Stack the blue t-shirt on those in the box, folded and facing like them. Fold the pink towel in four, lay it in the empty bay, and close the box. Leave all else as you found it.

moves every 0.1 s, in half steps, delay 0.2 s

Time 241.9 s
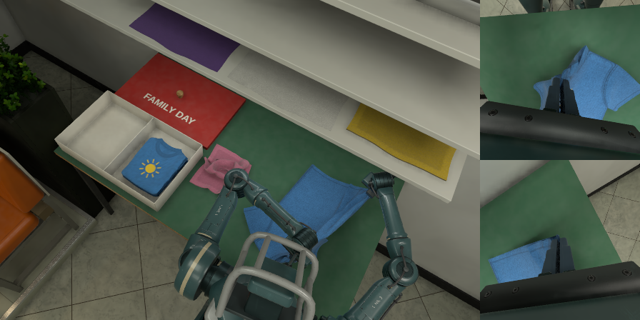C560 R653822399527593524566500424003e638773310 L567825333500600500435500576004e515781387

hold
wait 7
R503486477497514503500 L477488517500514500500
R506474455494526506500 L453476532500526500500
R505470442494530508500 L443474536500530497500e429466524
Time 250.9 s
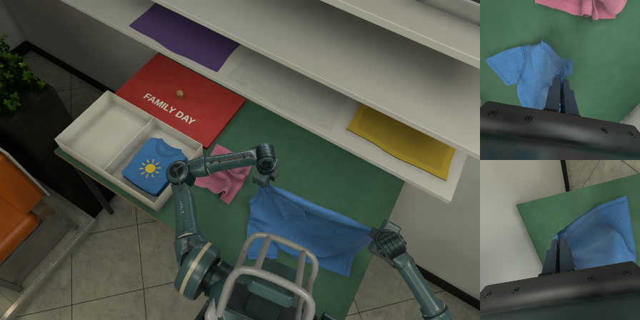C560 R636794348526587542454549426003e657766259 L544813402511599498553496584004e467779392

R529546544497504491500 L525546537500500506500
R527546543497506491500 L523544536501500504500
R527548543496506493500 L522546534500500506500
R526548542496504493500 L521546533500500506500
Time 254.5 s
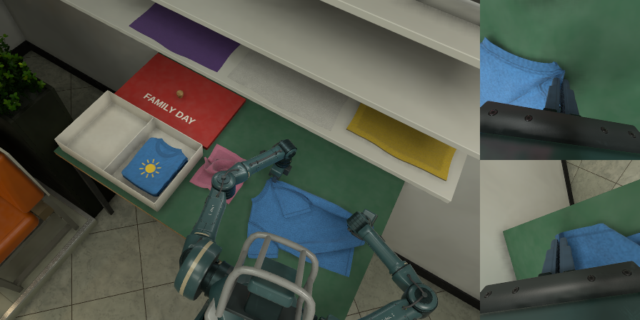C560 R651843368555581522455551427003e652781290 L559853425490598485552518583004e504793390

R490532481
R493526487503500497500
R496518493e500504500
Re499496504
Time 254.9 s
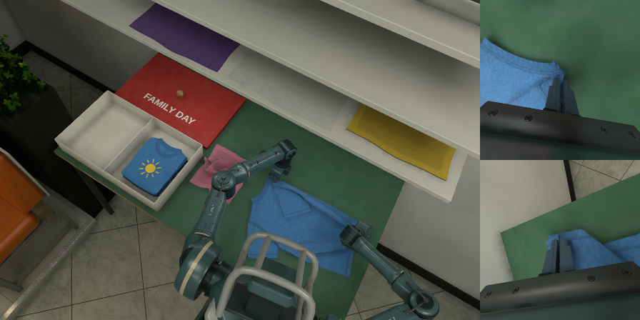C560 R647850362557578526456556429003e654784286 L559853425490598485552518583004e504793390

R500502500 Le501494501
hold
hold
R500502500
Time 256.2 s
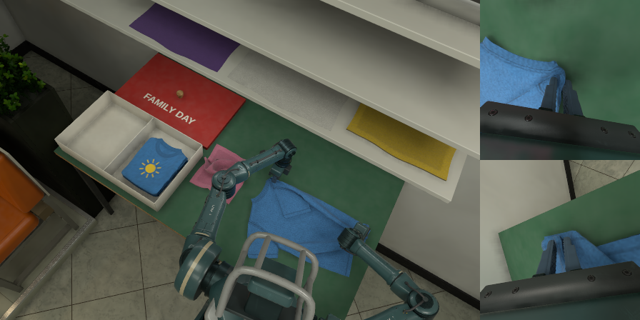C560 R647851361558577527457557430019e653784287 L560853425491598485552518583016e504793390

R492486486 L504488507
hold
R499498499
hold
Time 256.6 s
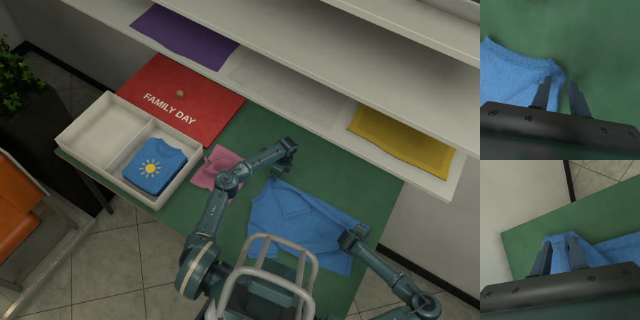C560 R645848359557577527457557430028e654783285 L560851427491598485552518583030e506792390

hold
R493484490500500500504 L500480500500500500503
R483468477500500500511 L500458500500500500509
R474460461497500506500 L497442491503500500500
R468464450493498513504 L493442476506500497504
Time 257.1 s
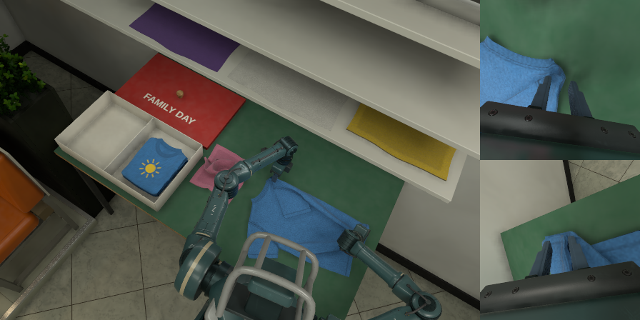C560 R645847358558577527457556430032e654782284 L560849427491598485552518583033e506791390

R471476456491496517500 L484456452509500495500
R477488464490494518500 L476472429509500495500
R482496473491496517500 L470486415507500493500e416498511
R486500477490496515504 L469490410506500494504
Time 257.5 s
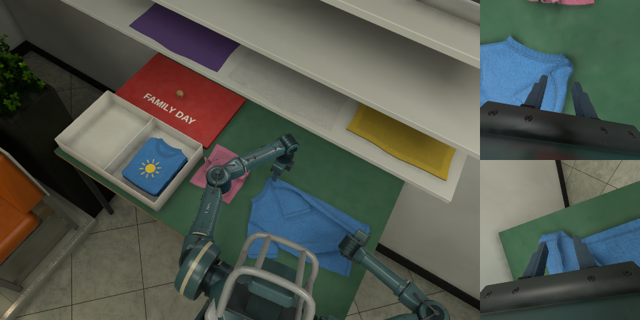C560 R639840349551582524454550427043e656779278 L559838422493599489553513584043e497787393

R486500480491496514500 L468492409504500496500
R486500483491496514500 L469494407504500496500
R486500480491496514500 L469496407506500494500
R488500479493496515500 L469498410506500494500
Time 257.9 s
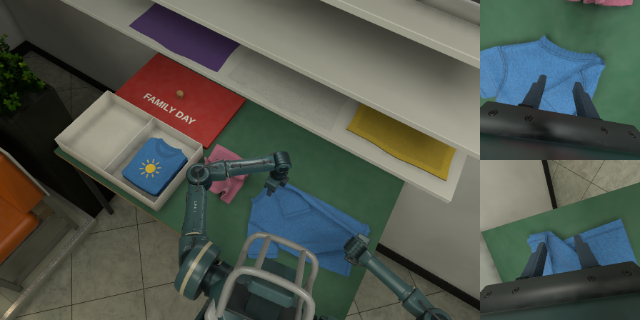C560 R635839344540589520451540422047e657778273 L552835403497600495553506584047e480787394

R485502476491496517500 L469502407503500497500
R484504474493498518503 L469506405501500499503e483498497
R485506476493498518500 L471510406501500499500
R485508476491498517500 L471514409501500499500
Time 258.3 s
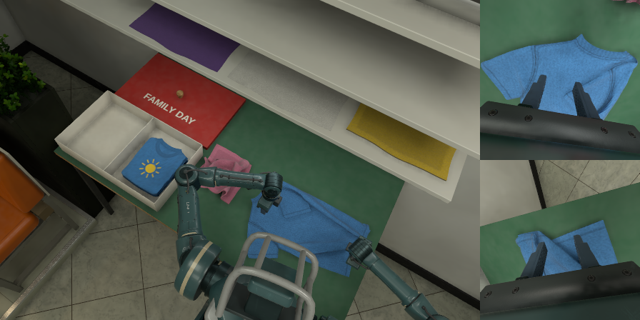C560 R632839339529594515449529419047e658778268 L546834384500600500553500585047e472788393

R483510477491498517500 L472518410501500499500
R485512476493498518500 L472522410501500499500
R482516473491498520500 L469528410501500499500
R481520471491498520500 L468534417501500499500
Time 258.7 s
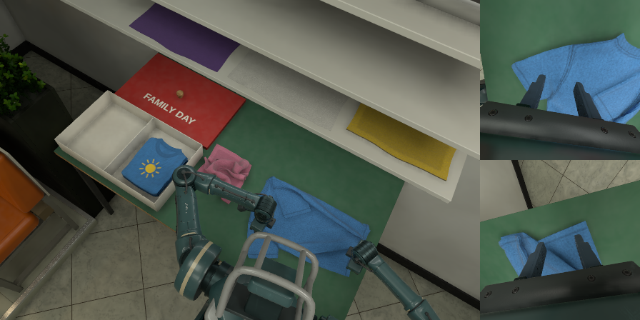C560 R629841334516598510447517417050e658779264 L539837364502600503553497585050e470789393

R484528474496498513500 L476534440
R486536477 L489520472
R492526486499500501500
hold
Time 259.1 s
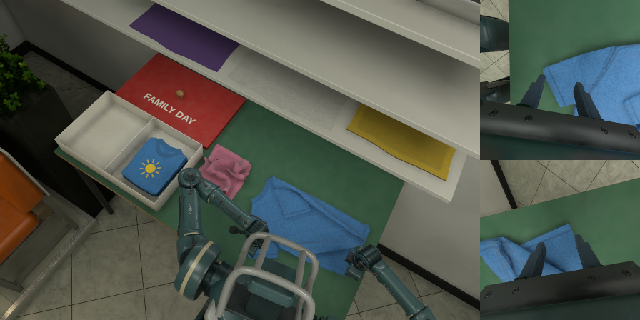C560 R625845328504600505447506415050e659781259 L533844347503600504553495585050e474794393

R500500500
hold
L500502500501500501500
R500500500 L500506497504500504500
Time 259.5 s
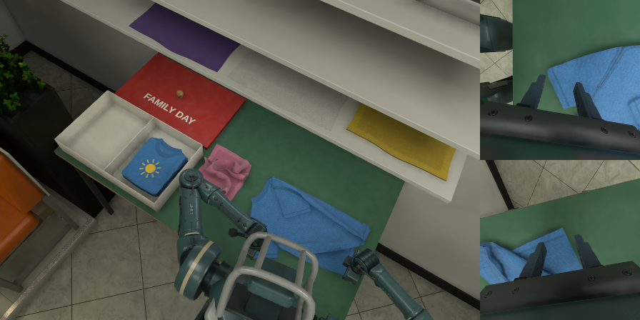C560 R624849326503600504447505415050e659782259 L533845346503600504553495585050e474795393

R500502500500500500497 L500510494504500507500
R497506500 L497514491508500511500
R497508500 L495520489511498517500
R497510500 L495524489512498519500e565494498
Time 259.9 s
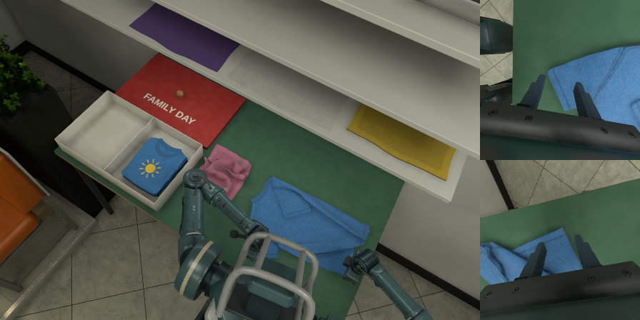C560 R624849326503600504447505415047e659783259 L533846346499600507553495584050e478795393

R497514500 L495526491511500517500e559480498
R497516500 L494524494508500511500e538488499
R499516499 L496520496
R500514500 L497516497
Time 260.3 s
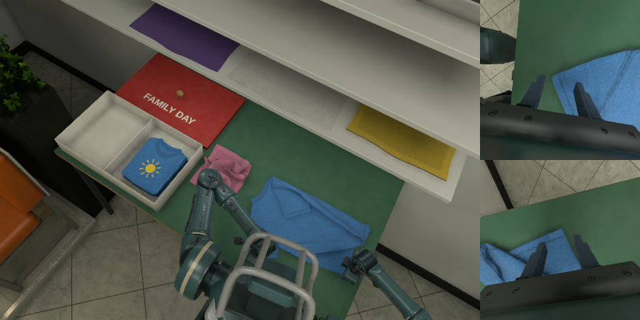C560 R623851326503600504447505415047e659783259 L531851343486598515554495584050e490794393

R500510500 L499512499
R499510501 L500510500
R500512500 L500508500
R500510500 L500506500
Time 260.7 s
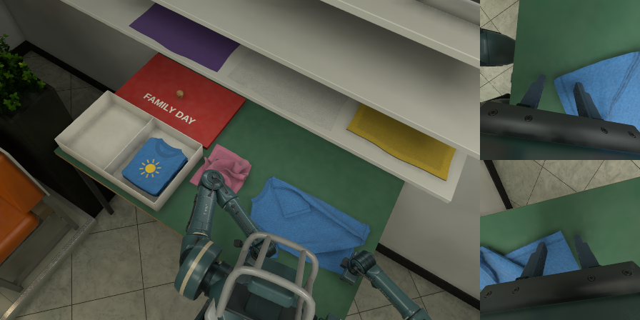C560 R623854326503600504447505415047e659784260 L531854343485598516553494584050e492796392

hold
hold
hold
R500502500 L500506500500500500500
R501504501500500500494 L500506500500500500491
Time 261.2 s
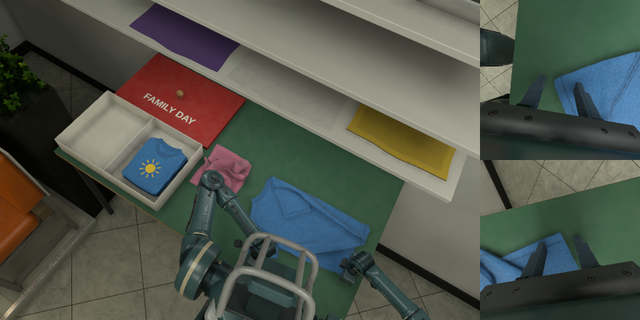C560 R623856326503600504447505415047e659785260 L531855343485598515553495584050e492796392

R503504503 L501506501
R503502506500500500490 L504506504501500499486
R504502507 L507506510
R504502507500500500493e501490504 L505506511501500499492
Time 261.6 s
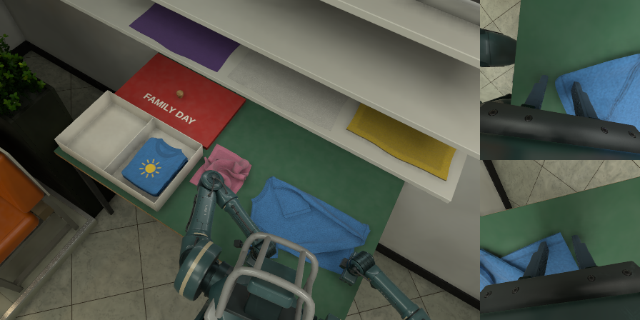C560 R623856326503600504447505415037e659785260 L531855342485598515554496584038e492796392

R505502509e500494506 L507506513
R503502506500500500492 L505506509501498499490
R504502507 L507506510
R504502504500500500493 L504506507500500500493
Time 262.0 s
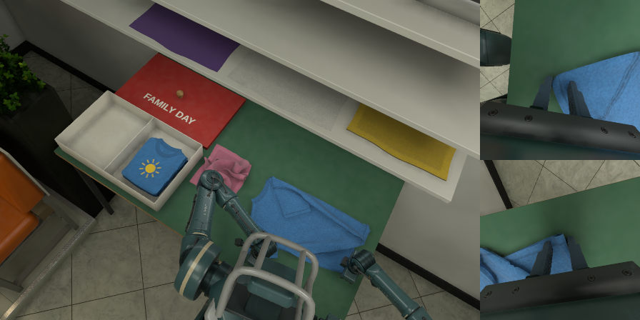C560 R624856328503600505447505415023e659784261 L532855344485598515554495584024e491796392

R506502506 L504506507
R503504506500500500495 L503506506499500501496
R504504507 L504506507
R503504506500500500495 L503506506499500501495
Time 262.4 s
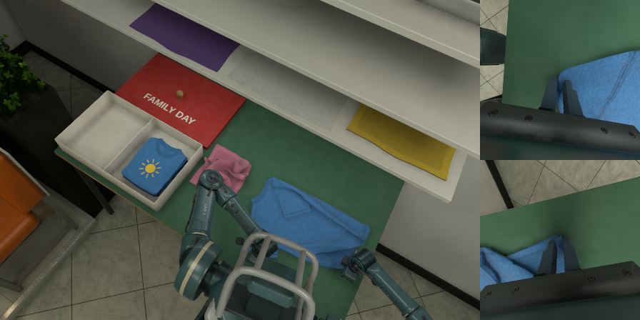C560 R625856329503600505447506415009e659784262 L533855346486598516553494584009e491795392

R504504507 L504506507500500500500
R506504506 L504506507
hold
hold
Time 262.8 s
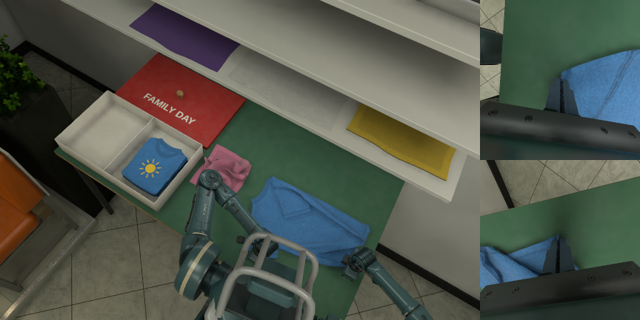C560 R625856330503600505447506415003e659784262 L533855346485598515553495584003e490795392

hold
R500498500
R499494496
R499488490
R497482486
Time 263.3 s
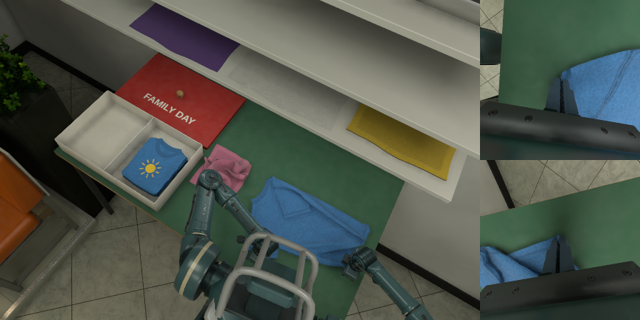C560 R626855330503600505447506415003e659784262 L534855347485598515553495584003e490795392

R496484482
R496490479
R493492476
R493494476497500500500
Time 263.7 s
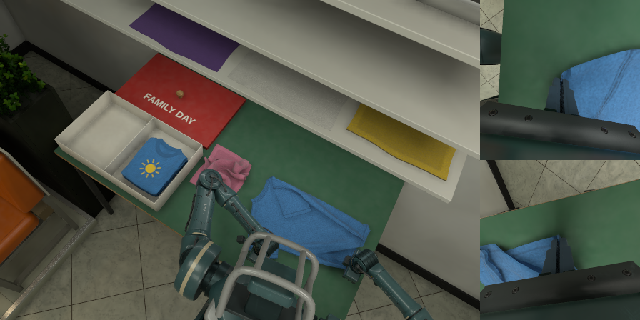C560 R625852327503600505447506415003e659783259 L534855347485598515553495584003e490795392

R493496476
R492498477
R493500479
R493502481
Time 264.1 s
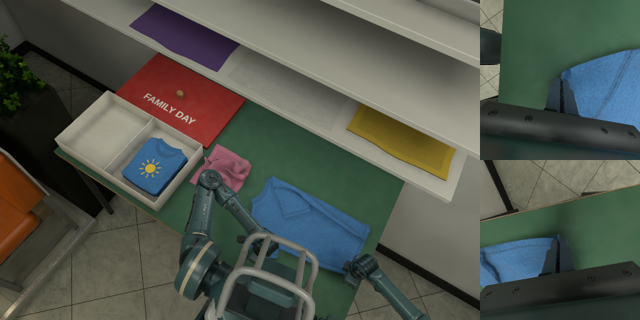C560 R623851322503600504447505415003e659783255 L534855347485598515553495584003e490795392

R496502487
R497500491
hold
hold
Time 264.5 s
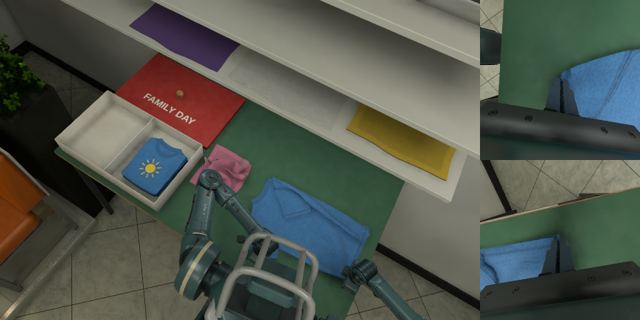C560 R622851318503600504447505415003e658783252 L534855347485598515553495584003e490795392

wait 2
R500496500 L501494504
R500492503497500503500 L503478506504500499500
R501488504494500503500 L504458507506500497500
R501484504493500504500 L507444510504500496500e504446504
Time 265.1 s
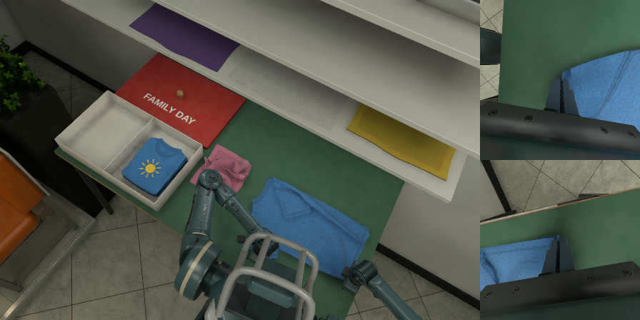C560 R622851317503600504447505415003e658783251 L534854347485598515553495585003e490795393

R503480506493500504500e503496509 L508440514504500496500e503430506
R504480507493502504500e501486513 L511440517506500497500e500438500
R507480510493500504500 L514442523504500499500
R507482513493500504500 L518448530504500499500e493450498
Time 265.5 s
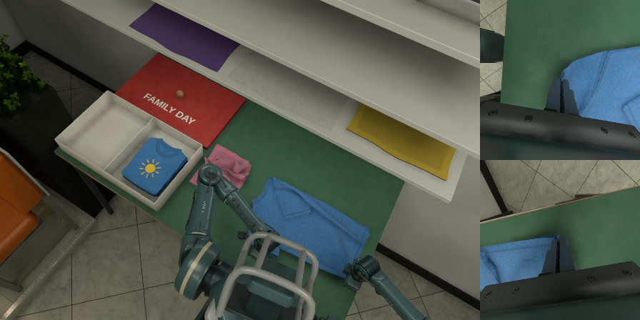C560 R622847318500600500447500415003e659782253 L535844349488597519553490584003e491785393

R508486514493500504500 L522456534e487442498
R511486517494500506500 L526460539503500497500
R511488517494500506500 L529464544503500497500
R512488519493500504500 L529468547
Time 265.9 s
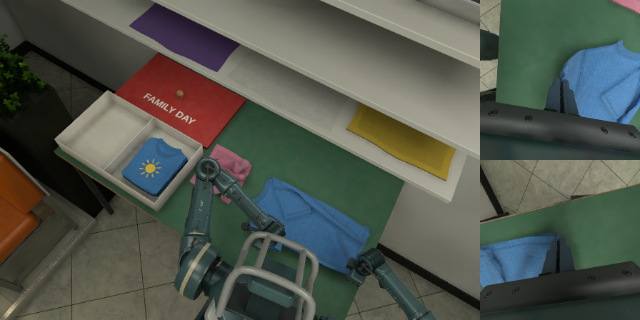C560 R624843321498600494447494415002e659779257 L539832355489597522553487584003e489773393

R512492519493500504500 L530474549
R511492520493500504500 L532476550
R511494520493500504500 L532480550
R512496521494500503500 L532484550
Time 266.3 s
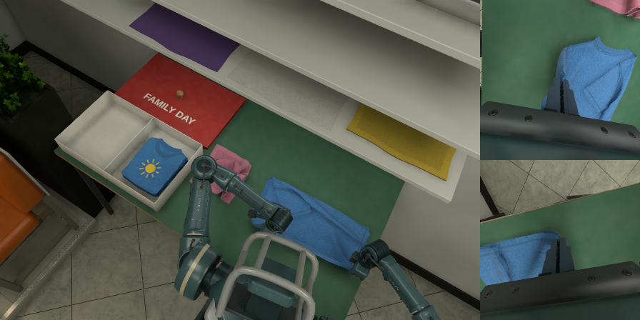C560 R626841325494599490447488416002e659779261 L545825365490597523553486584003e487770393

R514498520494500503500 L533490552
R514498520494500506500 L533496552499500501500
R514500520494500506500 L533502552497500503500
R514504520494500503500 L533506552497500503500e520500498
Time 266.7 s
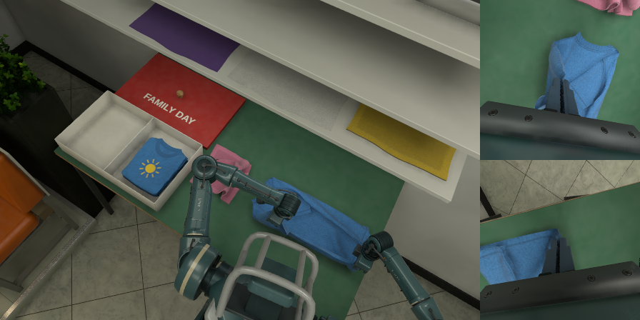C560 R629840329491598485448483417002e658779267 L552822376490597523553486584003e488769393

R512506521494500503500 L532512550497502503500
R514506520493500504500 L530514549496500504500
R514508520493500504500 L532518550494500503500
R512510519494500503500 L533522549494500503500
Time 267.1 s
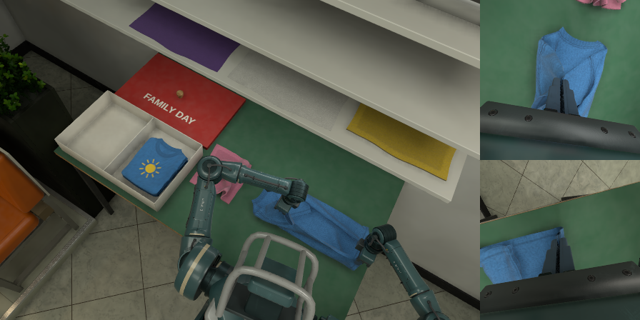C560 R632840334488597481448477418002e657779272 L559823387488597520553489584003e493770392

R511512517493500504500 L530526546493500504500
R511512517493500504500 L527530543493500504500
R511514517493500504500 L525536540491500505500
R510518516494500506500 L522542537491500505500
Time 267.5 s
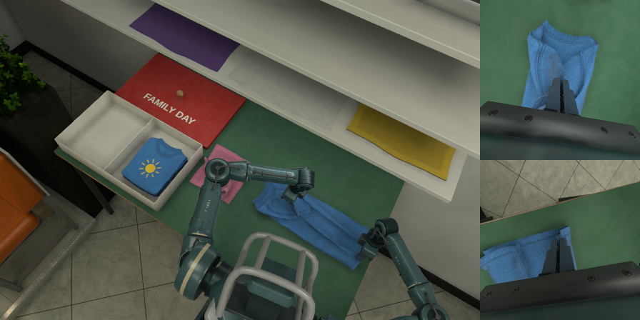C560 R635842338485596475449471419002e656780278 L566827397485598515553496585003e499773392

R510520513494500506500 L521546533491500505500
R507520510494500503500 L519548529491502505500
R504520510494500503500 L517552523490502507500
R505522509493500504500 L512556519489500508500
